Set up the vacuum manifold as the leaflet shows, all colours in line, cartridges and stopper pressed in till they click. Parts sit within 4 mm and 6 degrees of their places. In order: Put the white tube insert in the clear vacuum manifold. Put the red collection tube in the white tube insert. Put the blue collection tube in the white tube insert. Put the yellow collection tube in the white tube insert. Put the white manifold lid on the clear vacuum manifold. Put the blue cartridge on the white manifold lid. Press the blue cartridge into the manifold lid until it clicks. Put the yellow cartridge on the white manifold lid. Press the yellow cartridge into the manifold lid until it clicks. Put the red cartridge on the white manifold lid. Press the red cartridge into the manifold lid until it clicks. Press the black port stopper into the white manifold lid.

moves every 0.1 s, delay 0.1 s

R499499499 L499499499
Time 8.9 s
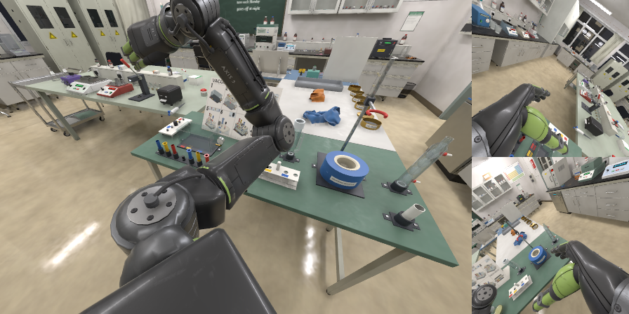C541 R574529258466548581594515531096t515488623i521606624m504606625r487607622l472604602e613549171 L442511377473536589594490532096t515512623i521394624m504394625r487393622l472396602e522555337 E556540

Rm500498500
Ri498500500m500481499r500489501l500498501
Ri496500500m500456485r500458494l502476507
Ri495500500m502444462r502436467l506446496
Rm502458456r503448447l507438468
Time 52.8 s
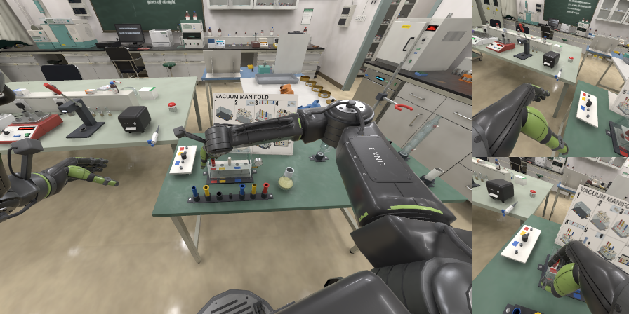C542 R466602353466594501503500600015t515526625i515568626m506543574r490541566l479539560e558545329 L402586328550571551571500430096t515512623i521394624m504394625r487393622l472396602e444501274 E481542

R485512463499505495500e464502501
R490513475499504495500e470501499
R496509488
R499503496500501499500
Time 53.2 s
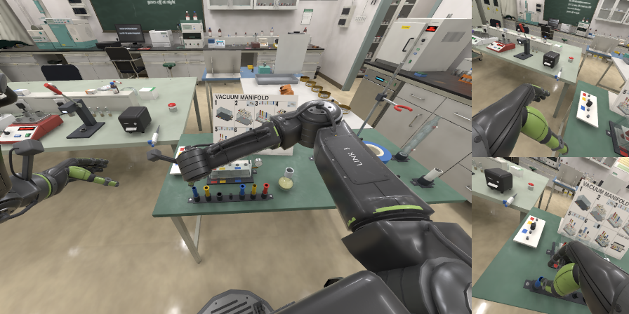C542 R460607338473596503510500600015t515526625i515568626m506543574r490541566l479539560e543545330 L402587328550571551571500430096t515512623i521394624m504394625r487393622l472396602e444501274 E481542

hold
R501499499
R501501499
R501510499499500500500
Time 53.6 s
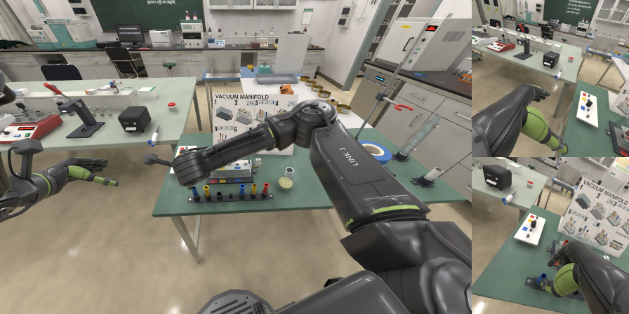C542 R459608337474597503511499599015t515526625i515568626m506543574r490541566l479539560e541545330 L402586328550571551571500430096t515512623i521394624m504394625r487393622l472396602e444501274 E481542

R501518499
R501520499
R500516500
R500509499
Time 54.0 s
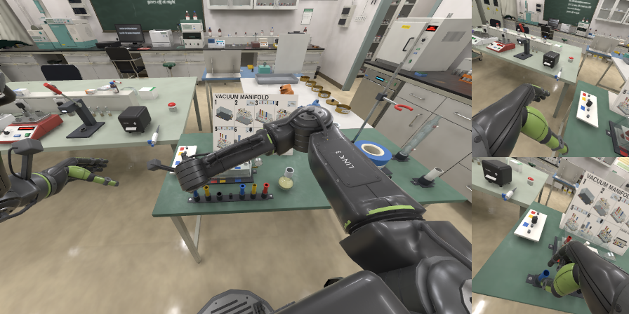C542 R460614337474597502511500599015t515526625i515568626m506543574r490541566l479539560e541549330 L402587328550571551571500430096t515512623i521394624m504394625r487393622l472396602e444501274 E481542

hold
hold
R501499499t500506500i500494500
hold
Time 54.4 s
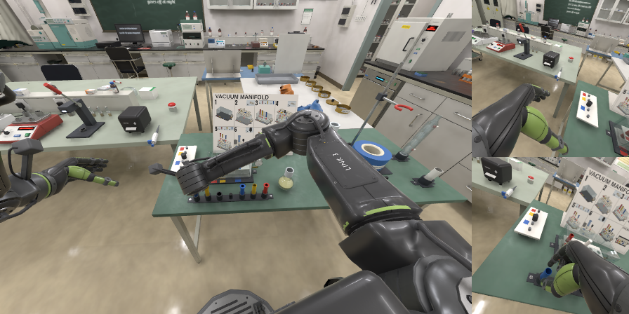C542 R459617337474597502511500599015t515526625i515568626m506543574r490541566l479539560e541551330 L402587328550571551571500430096t515512623i521394624m504394625r487393622l472396602e444501274 E481542

Rt500506500i500494500
Rt500505500i501494500
Rt500505500i501494500
Rt500505500i501494500
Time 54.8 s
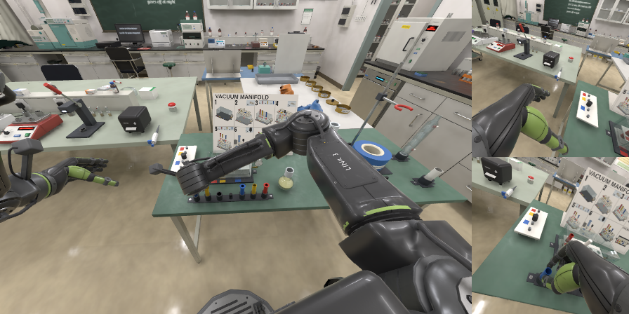C542 R460617337474597502511500599006t515532625i515561626m506543574r490541566l479539560e541551330 L402587328550571551571500430096t515512623i521394624m504394625r487393622l472396602e444501274 E481542

Rt500504498i500495498l500500499
Rt501506497i501494497m500500497r500500497l500500498
Rl501500497
Rr500500497
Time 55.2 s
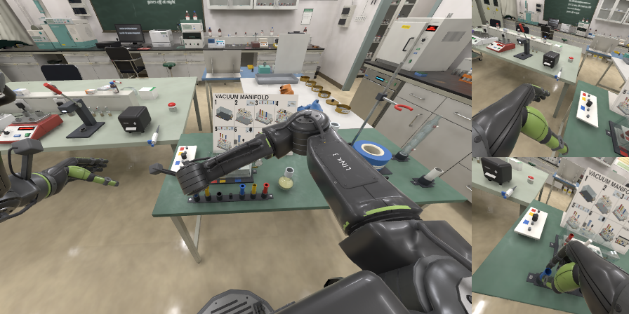C542 R460617337474597502511500599004t515533624i516559626m506544574r490541565l479539559e541551330 L402587328550571551571500430096t515512623i521394624m504394625r487393622l472396602e444501274 E481542

Rm501500497r500500497l501501497
hold
Rm500500497r500500497
R500497499m500500497r500501498l500501498
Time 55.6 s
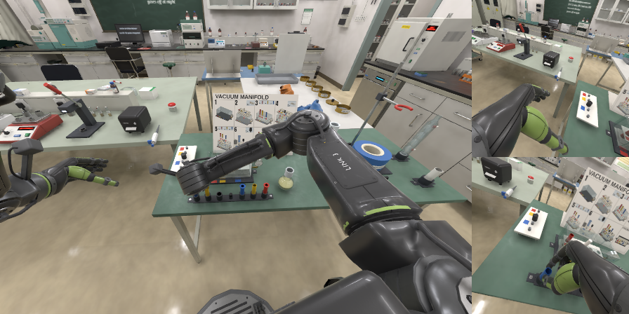C542 R460617337474597502511500599004t515533624i516559625m507544569r490541561l479540555e541551330 L402587328550571551571500430096t515512623i521394624m504394625r487393622l472396602e444501274 E481542

R500486499
R501474500501501500500e503484500
R504466502501505500500e502479499
R507465505500511500500e499480498
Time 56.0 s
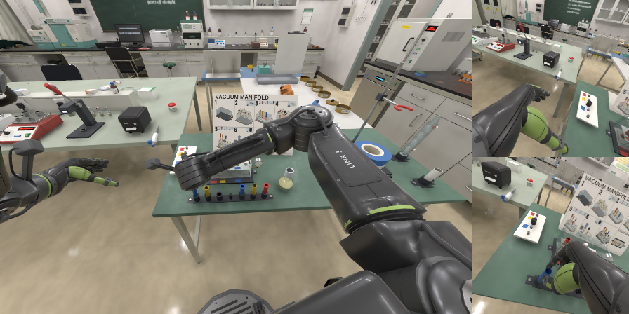C542 R460610337474596504512500599004t515533624i516559625m507544567r491541559l479541554e541549330 L402587328550571551571500430096t515512623i521394624m504394625r487393622l472396602e443501274 E481542

R515467512499515500500
R523469520500517500500
R530474526500517500500
R534479530500517500500
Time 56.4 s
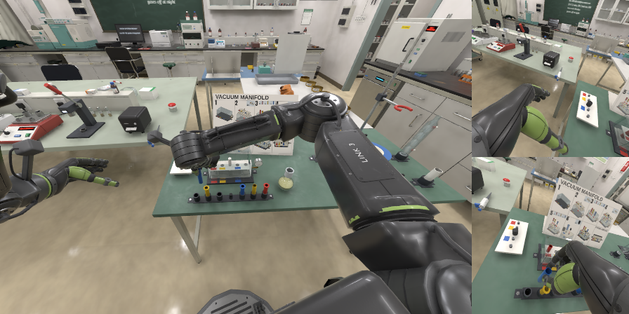C542 R467597344475596509534500594004t515533624i516559625m507544567r491541559l479541554e544541329 L402587328550571551571500430096t515512623i521394624m504394625r487393622l472396602e444501274 E481542

R537483532500516500500e522491498
R537486532500516500500
R537489533500516500500
R537493532500517499500
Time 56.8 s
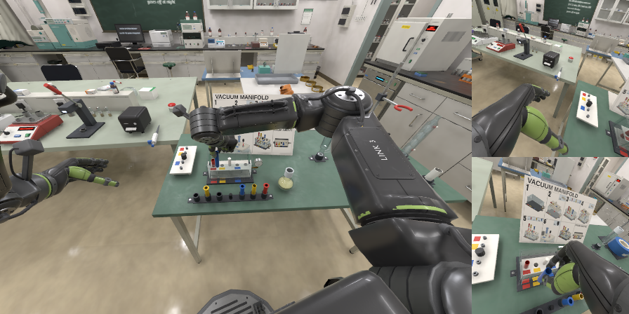C542 R482590358478596514555501583004t515533624i516559625m507544567r491541559l479541554e554537329 L402587328550571551571500430096t515512623i521394624m504394625r487393622l472396602e443501274 E481542

R535496530500517499500
R531499527500518500500e507500499
R523503520501518500500
R514506512501516499500
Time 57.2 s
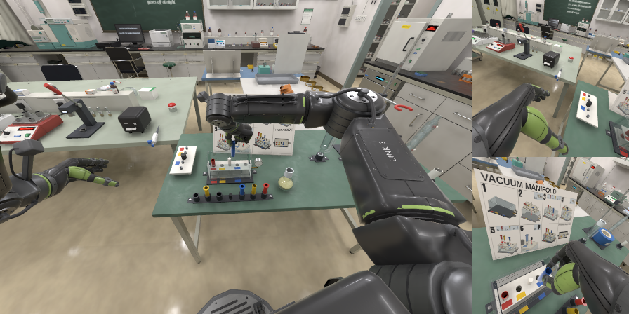C542 R496589372482597519575501566004t515533624i516559625m507544567r491541559l479541554e560538328 L402587328550571551571500430096t515512623i521394624m504394625r487393622l472396602e443501274 E481542

R506516505500510499500
R502524501500505500500
R500526499
R500522498
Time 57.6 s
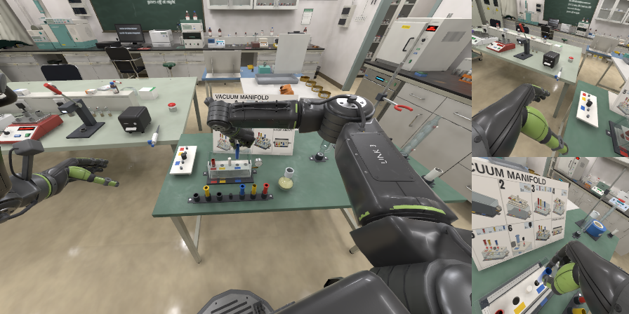C542 R499597374485597521583501555004t515533624i516559625m507544567r491541559l479541554e558542329 L402587328550571551571500430096t515512623i521394624m504394625r487393622l472396602e443501274 E481542

R500513498
hold
hold
hold
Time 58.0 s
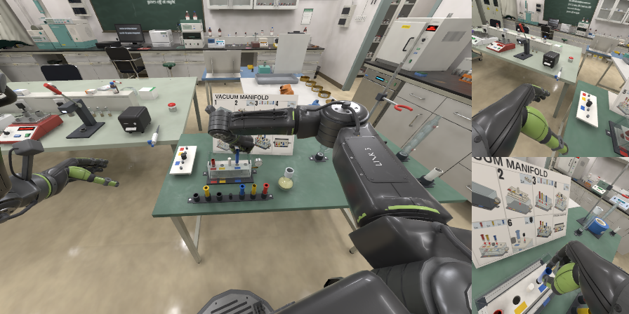C542 R499602374485597521583501556004t515533624i516559625m507544567r491541559l479541554e558545329 L402587328550571551571500430096t515512623i521394624m504394625r487393622l472396602e443501274 E481542

R500508499500500499500
R500519499501500498500e495507501
R500525499e494508501
R500523499500500499500t502505499e496511501
R500518499
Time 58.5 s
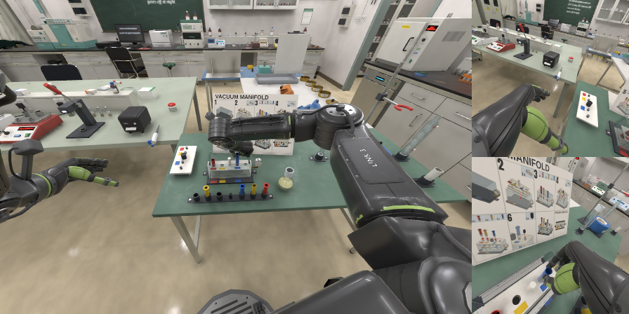C542 R499609374487597522583499556004t515533624i516559625m507544567r491541559l479541554e556547330 L402587328550571551571500430096t515512623i521394624m504394625r487393622l472396602e444501274 E481542

R500512499
R500507498
hold
hold
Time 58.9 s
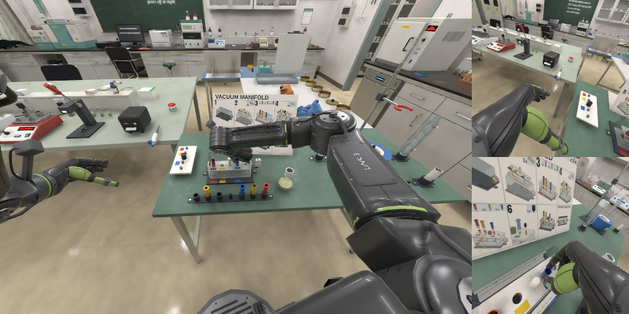C542 R499615374487597522583498556004t516533624i516559625m507544567r491541559l479541554e555551330 L402587328550571551571500430096t515512623i521394624m504394625r487393622l472396602e443501274 E481542

Rt500503499i500497499
Rt500501500i500500501
Rt500498500i500502500
Rt500496500i500504500
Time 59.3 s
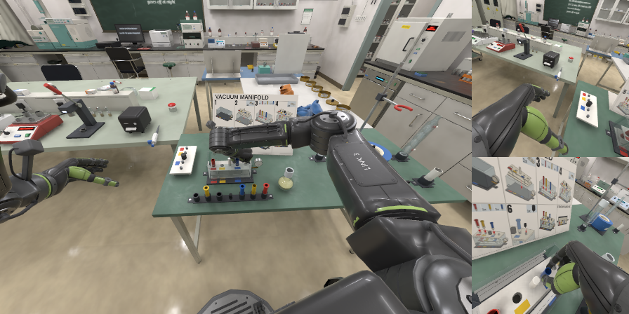C542 R499615374487597522583498556004t516532624i516560625m507544567r491541559l479541554e555551330 L402587328550571551571500430096t515512623i521394624m504394625r487393622l472396602e443501274 E481542

hold
Ri500503500m500500501r500500501l500500501
Ri499502500m500499503r500499503
Rt499499500i499502500m500498504r500499505l500500503
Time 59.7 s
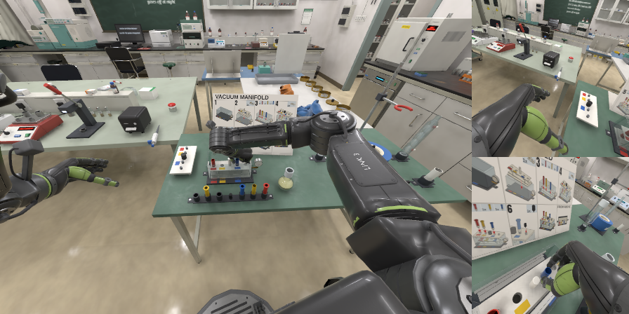C542 R499615374487597522583499556010t516529624i516564625m507544567r491541560l479541554e555551330 L402587328550571551571500430096t515512623i521394624m504394625r487393622l472396602e443501274 E481542

Rm500499504r500499505l500500503
Rr499500502
Rm500500502r499500502l500500502
Rm500501502
hold
R500492500l500499501
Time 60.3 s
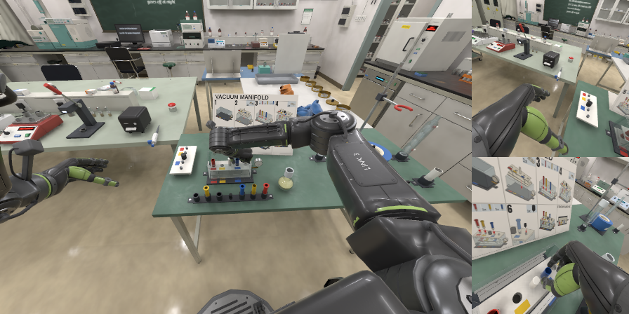C542 R499615374487597522583499556011t515528624i515566626m507542572r490540565l478540558e555551330 L402587328550571551571500430096t515512623i521394624m504394625r487393622l472396602e443501274 E481542

R500479500m499501501
R501471498500499500500
R502473495500498500500
R507480486500497501500t500497500i500502500l501499501e514486497
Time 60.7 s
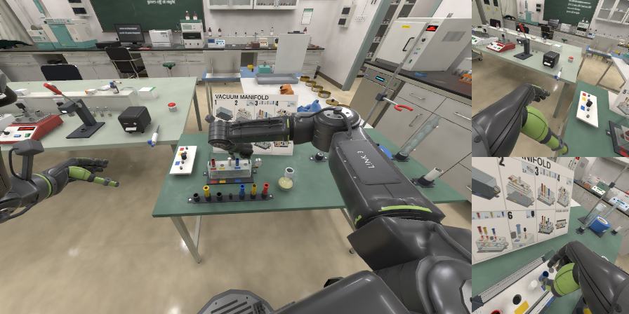C542 R499608374487597522583498556012t515528624i515566626m506543574r490540566l478540559e556548330 L402587328550571551571500430096t515512623i521394624m504394625r487393622l472396602e443501274 E481542

R513486472500495501500
R519491460500495500500i500502500
R522496453500495500500
R523502451500495500500
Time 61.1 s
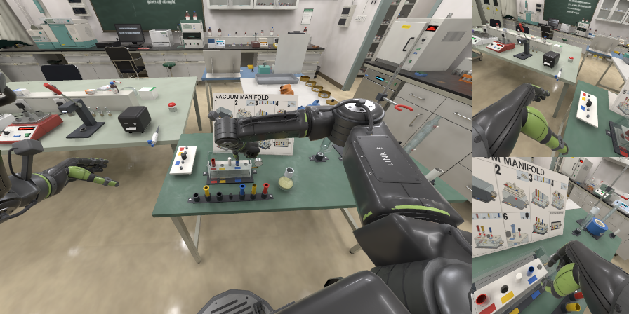C542 R504602363485597521579499561015t515525624i515567626m506544574r490540566l479539560e565544328 L402587328550571551571500430096t515512623i521394624m504394625r487393622l472396602e443501274 E481542

R522507451499495500500e525503493
R519511459499495500500e521503494
R513514471499495500500e513506495
R507513483499496500500
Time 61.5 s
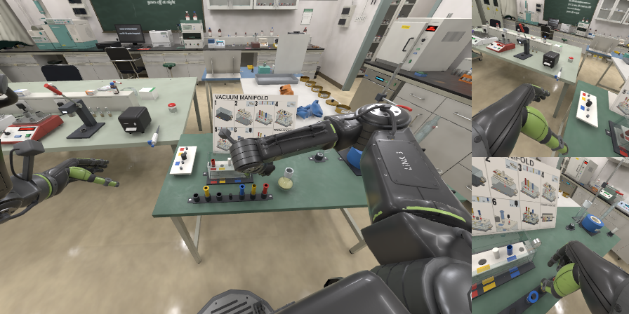C542 R513605345483596520574499567016t515525624i515568626m506544574r490540566l479539560e576546325 L402587328550571551571500430096t515512623i521394624m504394625r487393622l472396602e443501274 E481542

R503506492
hold
hold
hold
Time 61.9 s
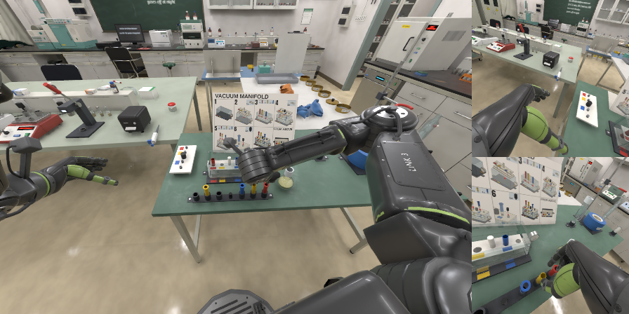C542 R515607340482597519572500570016t515525624i515568626m506544574r490540566l479539560e578546325 L402586328549571551571500430096t515512623i521394624m504394625r487393622l472396602e443500273 E481542

hold
hold
R499499500
hold
hold
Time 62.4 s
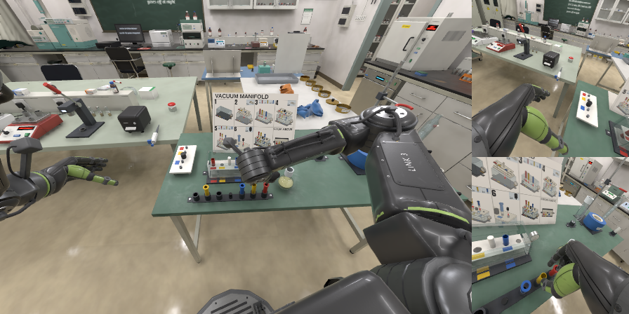C542 R515607341482597518572500570016t515525624i515568626m506544574r490540566l479539560e578546325 L402586328550571551571500430096t515512623i521394624m504394625r487393622l472396602e443500273 E481542

hold
R500510498
R500520498
R500521499
R500515500
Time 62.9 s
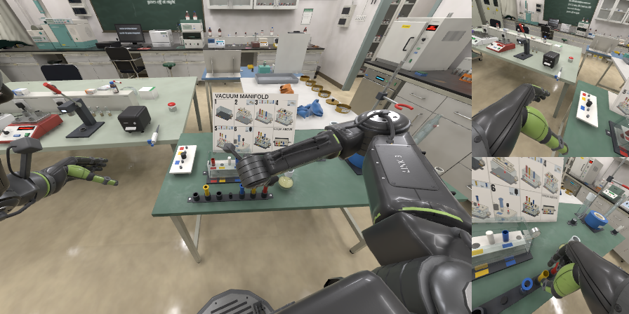C542 R515613340482597518572500570016t515525624i515568626m506544574r490540566l479539560e578548325 L402586328550571551571500430096t515512623i521394624m504394625r487393622l472396602e444500273 E481542

R500508499
hold
hold
Rt500505500i500495500
R500499499
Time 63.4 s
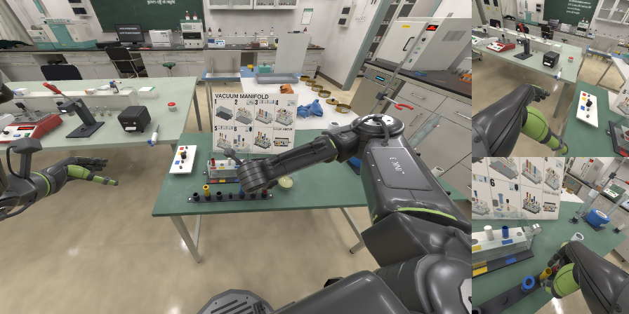C542 R515616340482597518572500570016t515525624i515568626m506544574r490540566l479539560e577551325 L402586328550571551571500430096t515512623i521394624m504394625r487393622l472396602e444500273 E481542

Ri500495500
Rt500504500i500494500
Ri500494500
Rt500503500i501494500
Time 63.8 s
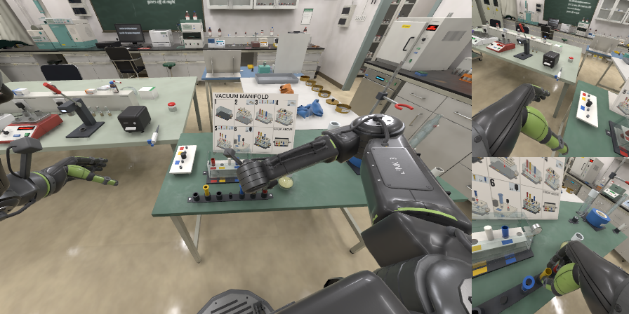C542 R515616340482597518572500570008t515530624i516562626m506544574r490540566l479539560e577551325 L402586328550571551571500430096t515512623i521394624m504394625r487393622l472396602e444500273 E481542

Rt499501500i500497500
Rt500504499i501495498r500500499l500501499
Rt501506498i501494497m500500497r500500497l500500498
Rt501507498i501493498l501500497
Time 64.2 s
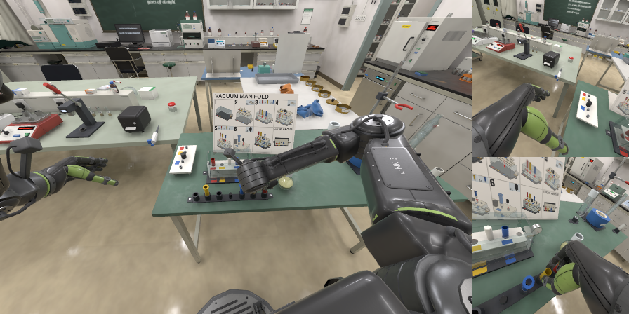C542 R515616341482597518572500570005t515531624i516558626m506544574r490540566l479539560e577551325 L402586328550571551571500430096t515512623i521394624m504394625r487393622l472396602e444500273 E481542

Rm500500497r500500497l501500497
Rm500500497r500500497
Rm500500497l500500498
R499497499
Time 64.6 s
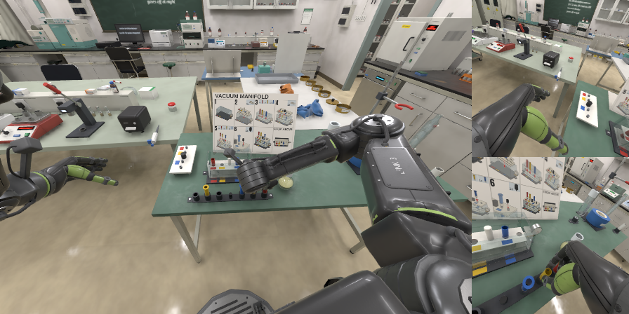C542 R515616341482597518572500570004t515532624i516558626m506544570r490540562l479539556e577551325 L402586328550571551571500430096t515512623i521394624m504394625r487393622l472396602e444500273 E481542

R499486499m500500497r500501498l500501498
R499474500e501485498
R498466502e503480498
R493462505e499480499
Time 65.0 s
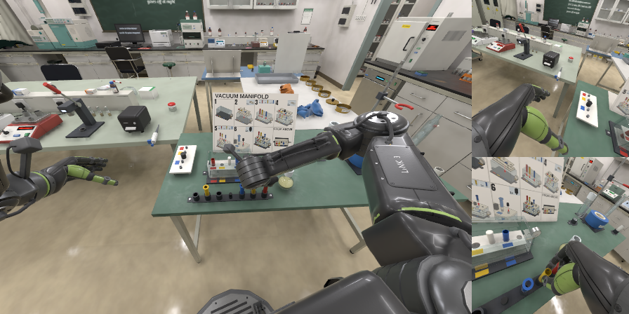C542 R515611341482597519572500570004t515532624i516558626m506544567r490541560l479540554e578548325 L402585328550571551571500430096t515512623i521394624m504394625r487393622l472396602e444500273 E481542

R484462515e490482502
R476467523e481483504
R470472529
R467478532
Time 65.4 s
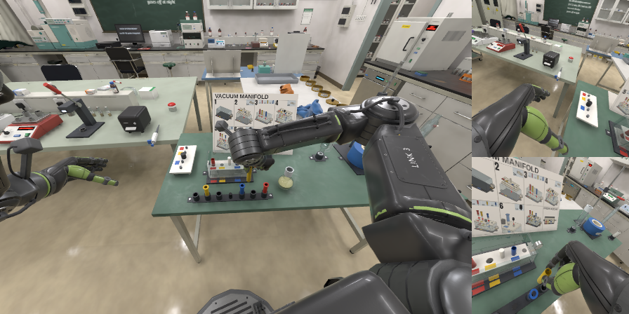C542 R509596347482597518572500570004t515532624i516558626m506544567r490541560l479540554e574540325 L402586328550571551571500430096t515512623i521394624m504394625r487393622l472396602e443500274 E481542

R466484534
R465488535
R466493534e464497505
R468496532e465498503
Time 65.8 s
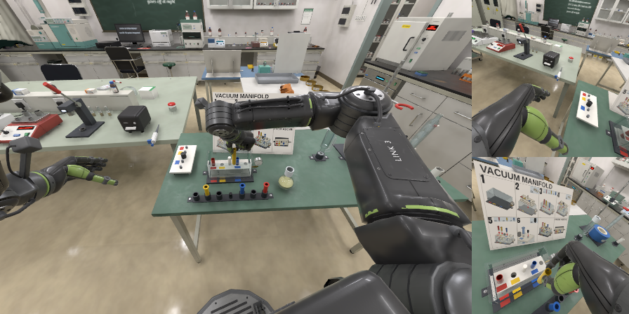C542 R494588361483597518572500570004t515532624i516558626m506544567r490541560l479540554e560537328 L402586328549571551571500430096t515512623i521394624m504394625r487393622l472396602e444500273 E481542

R474501526
R482508518
R492517509
R498525502
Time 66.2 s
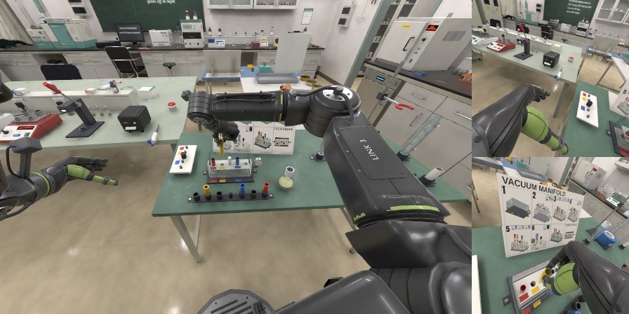C542 R483589373483597518572500569004t515532624i516558626m506544567r490541560l479540554e548538329 L402586328550571551571500430096t515512623i521394624m504394625r487393622l472396602e444500273 E481542

R501526499
R501523498
R501513499
R500504499
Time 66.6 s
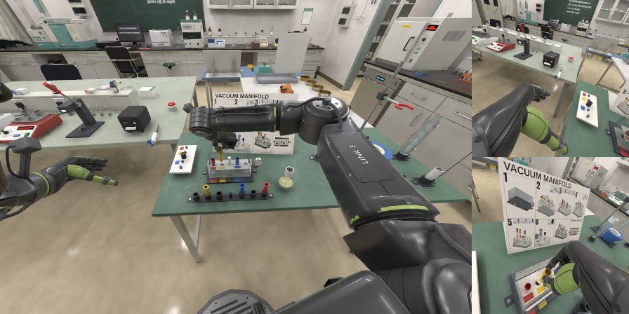C542 R482600373482597518572500570004t515532624i516558626m506544567r490541560l479540554e546544330 L402586328550571551571500430096t515512623i521394624m504394625r487393622l472396602e444500273 E481542

hold
hold
R501502499501500500500
R501506498501500499500e496499500
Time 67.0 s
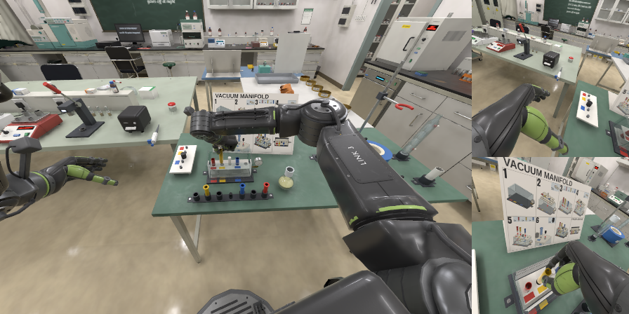C542 R482601373482597518572500570004t515532624i516558626m506544567r490541560l479540554e546544330 L402586328550571551571500430096t515512623i521394624m504394625r487393622l472396602e444500273 E481542

R501512498501500498500e496502500
R500516499
R500520499
R500520500t502506499r500501499
